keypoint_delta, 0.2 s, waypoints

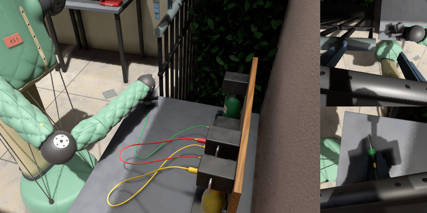R -96 977 1151, -3 91 42, 100 0 8, 14. L 1 530 1266, 0 100 0, -48 0 -88, 110. Base. Camera 993, -2 66 75, 100 3 0

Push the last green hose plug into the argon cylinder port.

R509438485537501504509501493 L500500500500500500501500499 B500500500
